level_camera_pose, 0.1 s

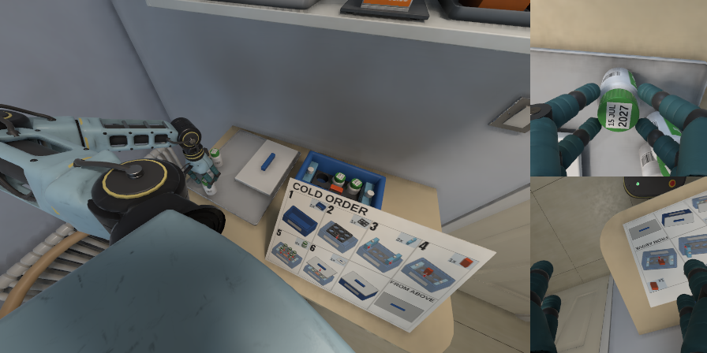R 397 235 -51, 0 100 0, -70 0 72, 112, tips 19 -66 131, 19 66 131, -19 66 131, -19 -66 131. L -221 540 392, 0 100 0, -90 0 44, 32, tips 19 24 131, 19 -24 131, -19 -24 131, -19 24 131. Base. Head 46 53. Camera 623, 0 80 60, 100 0 0
R599559237500600500430500572112t500500500i500500500m500500500r500500500 L445635348500600500410500544032t500500500i500500500m500500500r500500500 B500500500 E500500

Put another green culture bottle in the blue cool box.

L445635348500600500410500544012t500491500i500508500m500509500r500491500
